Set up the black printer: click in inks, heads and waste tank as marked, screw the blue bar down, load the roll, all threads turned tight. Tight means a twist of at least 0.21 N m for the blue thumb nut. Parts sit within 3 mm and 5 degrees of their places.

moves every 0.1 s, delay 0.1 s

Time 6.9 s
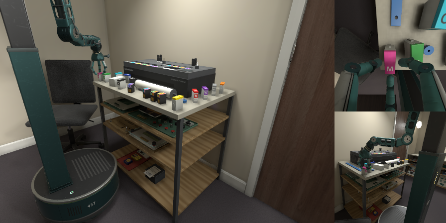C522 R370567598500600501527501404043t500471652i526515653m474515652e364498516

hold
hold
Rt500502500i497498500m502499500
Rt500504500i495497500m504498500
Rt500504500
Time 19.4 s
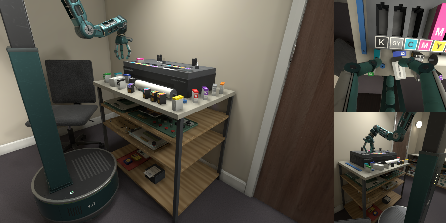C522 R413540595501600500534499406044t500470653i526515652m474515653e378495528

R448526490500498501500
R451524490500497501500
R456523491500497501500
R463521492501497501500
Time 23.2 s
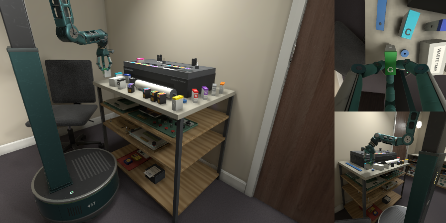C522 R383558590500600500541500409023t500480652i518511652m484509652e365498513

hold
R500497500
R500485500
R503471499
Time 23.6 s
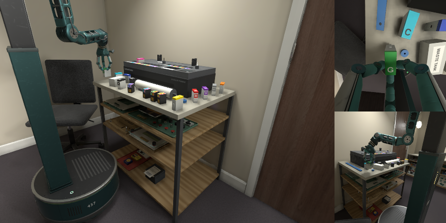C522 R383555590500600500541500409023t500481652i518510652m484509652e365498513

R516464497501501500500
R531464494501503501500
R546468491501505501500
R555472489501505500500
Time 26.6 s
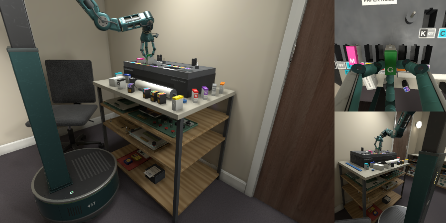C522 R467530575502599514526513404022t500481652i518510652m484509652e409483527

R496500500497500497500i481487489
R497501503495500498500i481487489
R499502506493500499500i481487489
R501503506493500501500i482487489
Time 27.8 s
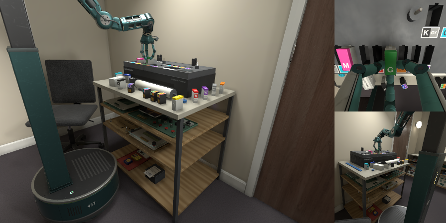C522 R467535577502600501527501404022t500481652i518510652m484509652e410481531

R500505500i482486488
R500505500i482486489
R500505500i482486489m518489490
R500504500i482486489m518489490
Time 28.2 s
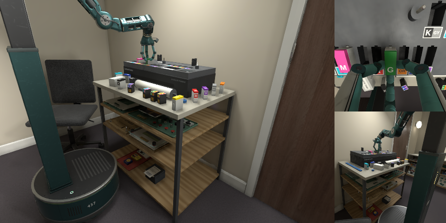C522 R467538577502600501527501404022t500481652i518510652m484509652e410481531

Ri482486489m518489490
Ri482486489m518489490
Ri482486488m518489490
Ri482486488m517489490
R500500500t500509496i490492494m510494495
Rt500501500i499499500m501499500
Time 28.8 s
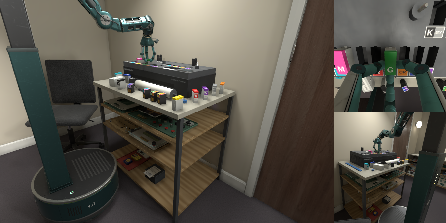C522 R467538577502600501527501404023t500480652i518511652m484509652e410481531

Rt500499500i501500500m499500500
Rt500499500i501501500m499501500
Rt500498499i501501499m499501499
Rt500498499i501501499m498501499
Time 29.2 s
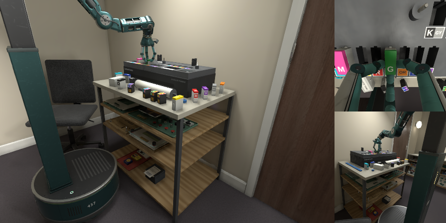C522 R467538577502600501527501404028t500478652i520512652m482510652e410481531

Ri502501500m498501500
Rt500499500i501501500
R500496500i499500500m499501500
R500487500t500499500i499500500m498501500
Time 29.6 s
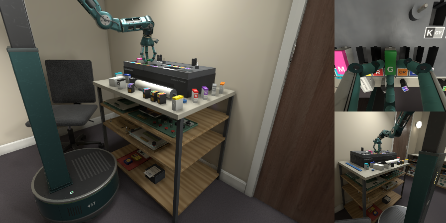C522 R467537577502600502527501404031t500476652i521512652m480511652e410481531

R500483501t500504501i497498501m503498501
R501489502500500501500t500509501i493496501m509495501
R502497503t500511500i491495500m510494500
R504501503499500501500t500502499i497498499m503498499
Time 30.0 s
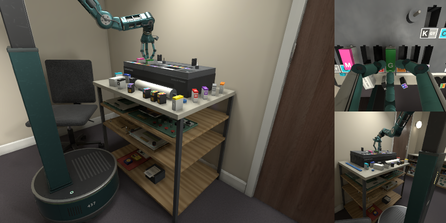C522 R467533578501600502527501404014t500485652i515508653m488507653e412480531

R504501504t500507497i491495496m509495495
R503500504t500503500i497498500m502499500
R503500503500500501500t500503501
R503501503t500499502m497502502
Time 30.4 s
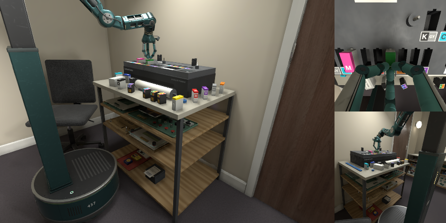C522 R469534579500600501527500404007t500488652i511506652m491505652e414478533

R503501503t500505497i493496496m507496496
R501502502499500500500t500501500i499500500m501500500
R500503500t500504498i496498498m504498498
R500505500t500507497i492495495m509495495
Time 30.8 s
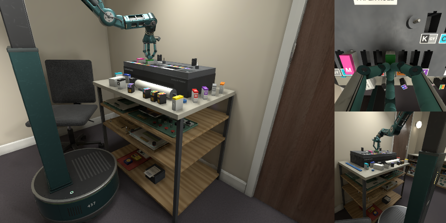C522 R469534580500600500527500404001t500491651i508505651m493504651e415477534

R500507500t500499501i501501501m498501501
R500508499t500497502
R500511499t500496502m497502502
R500514499t500495503i502501502
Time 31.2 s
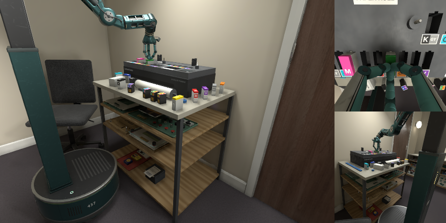C522 R470535580501600501527501404000t500492651i508505651m493504651e415476534

R500517499i503501502m497502502
R499519498499500501500t500494504i503502503m496502503
R500521499t500493504m495503503
Ri504502503
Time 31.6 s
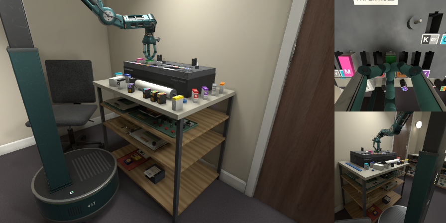C522 R469535580501600502527501404000t500492651i508504651m493504651e416476534

R500521499t500492505i504503504m494503504
Rt500491505i505503504
Rt500490505m493504504
R500515499t500484504i511506504m488507504
R500501499t500476504i518510504m481511504
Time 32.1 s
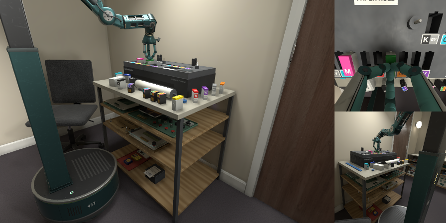C522 R469535580501600501527501404001t500491651i508504651m492504651e415476534

R495490493499499502500t500467503i526515503m473515503
R483486480499496501500t500475501i526515501m474515501
R470490467500494500500t500497499i509505499m492505499
R460504459500492500500t500508498i497499498m503498498
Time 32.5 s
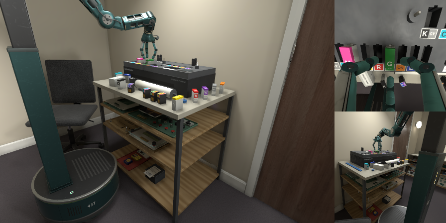C522 R464531573500600500531500405061t500461654i533519654m466520654e409483529

R456517458500492500500i493496499m508496499
R455527461499492500500t500505499
R456531465499492501500i497498500
R458531467499493501500
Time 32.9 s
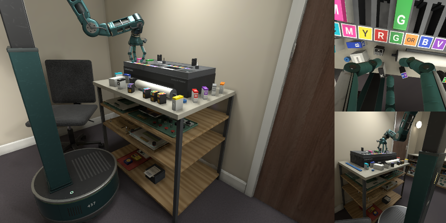C522 R444541557500600500542500409044t500470652i527515653m473515653e391493519

R459528468500494500500
R461525470500495500500
R466523474500495500500
R473523480
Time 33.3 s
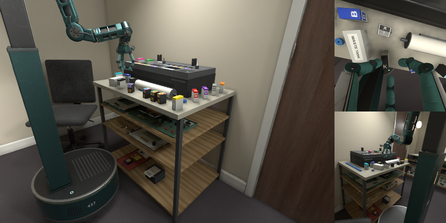C522 R428551546500600501549501413043t500470652i526515653m474515653e373498512

R481522486499498500500
R490522493
R496517497
R499509499
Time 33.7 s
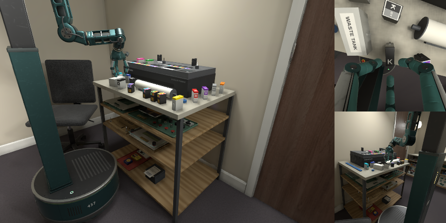C522 R422560542500600500551500414043t500470652i526515653m474515653e368498510

hold
hold
hold
R501505501
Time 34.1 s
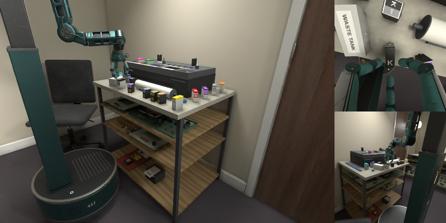C522 R422560542500600500551500414043t500470652i526515653m474515653e367498510

R501511501
R500515501500499500500
R500515500
R500511500
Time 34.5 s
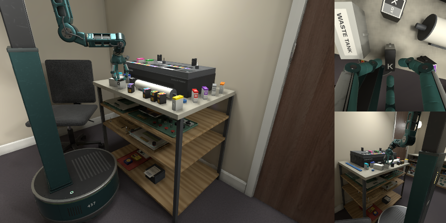C522 R422566542500600500552500414043t500470652i526515653m474515653e368498510

R500507500
hold
hold
hold
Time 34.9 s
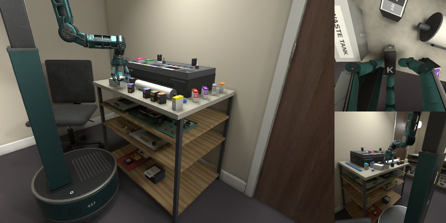C522 R423568542500600500552500414043t500470652i526515653m474515653e369498510

Rt500505500i495497500m504497500
hold
Rt500505500i495497500m505497500
Rt500505500i495497500m505497500
Rt500505500i495497500m505497500
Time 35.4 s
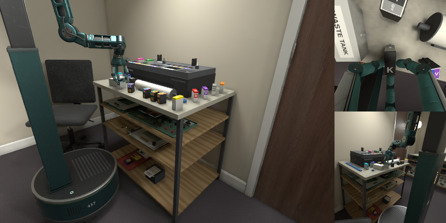C522 R423568542500600500552500414031t500477652i520512653m479512653e369498510

Rt500505500i495497500m505497500
Rt500499500i499499500m505497500
Rt500504498i494497497m504497498
Rt500511496i486492493m511493494
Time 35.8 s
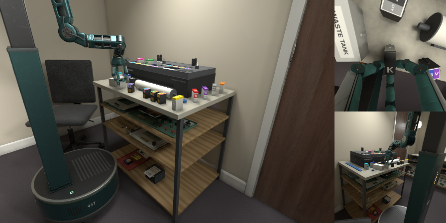C522 R422568542500600500552500414025t500478653i518510653m483510653e369498510

Rt500516493i480489489m517490490
R500497500t500513495i484491492m513493493
R500491500
R500483500
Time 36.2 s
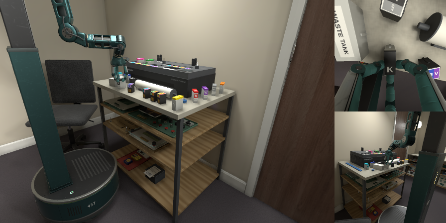C522 R422566542500600500552500414023t500479653i517510653m484509652e368498510

R500474500
R500475500t500513494i484490491
R500486500t500515493i482489490m514491492
Rt500516492i480487488m516490490
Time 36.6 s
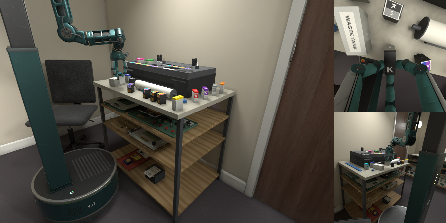C522 R422558542500600500552500414023t500479652i517510653m484509652e368498510

Rt500517492i479487487m517490490
Ri479487487
R501491501i480487487
R501477501i480486488
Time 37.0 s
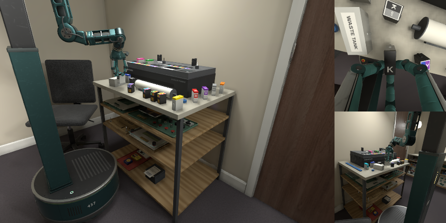C522 R423555542500600500552500414022t500480652i517510652m485509651e368498510

R501467509501502500500i480486488
R501464523502504499500i480486488
R501464539503505499500i480486488
R501467550504505500500i480486488m516490491
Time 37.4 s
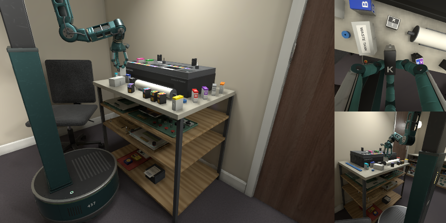C522 R423542551502600502548501412022t500480652i517510652m485509651e370498511

R501470556504505501500i480486488
R501471557504504501500i480486488
R502472557505504500500i480486488
R502473558505505500500i480486488
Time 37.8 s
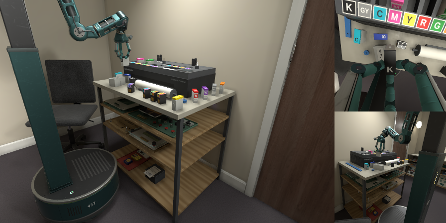C522 R425530574502600507542506409022t500480652i517510652m485509651e380496519

R503477559505506501500i480486488m516490491
R504482559505507501500i480485488m516490491
R505486556504507500500i481485488m516490491
R504489552503507500500i481485488m516490491
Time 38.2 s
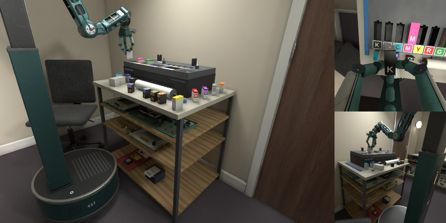C522 R427522599502599513533511406022t500480652i517510653m485509651e388492532

R504497543503507500500i481485488m516490491
R503507531503505500500i481485488m516490491
R502516518502503500500i481485487m516490491
R501520508i481485487m516490491
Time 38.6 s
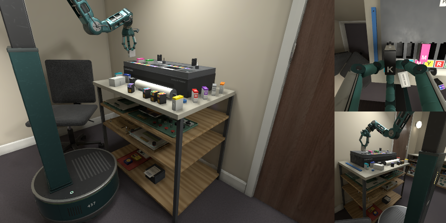C522 R428524613502599515526514405022t500480652i517510652m485509651e390488540

R501517501i481484487m516490491
Ri481484487m516490491
Ri481484487m515490491
Ri481484487m515490491
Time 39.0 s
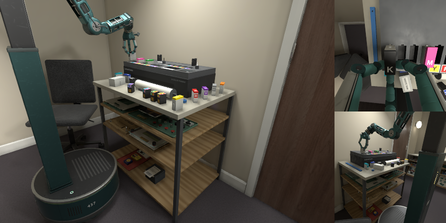C522 R429528613502599516526515405022t500480652i517510652m484509651e390489539

Ri481484487m515490491
R499501500i481484487m515490491
R499503499501500500500i481484487m515490491
R499505499t501517491i482484487m515490491
R500504499501500500500t501517491i482484487m515490491
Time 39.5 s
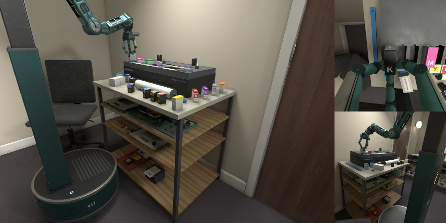C522 R428530613502599516526515405022t500480652i517510652m484509651e389489538

R500503499t501517491i482484487m515490491
R500502498500500499500t501517492i481484488m515490492
R499501499499500498500t501517492i481484488m515490492
R498500500498500497500t501517492i481483488m515490492
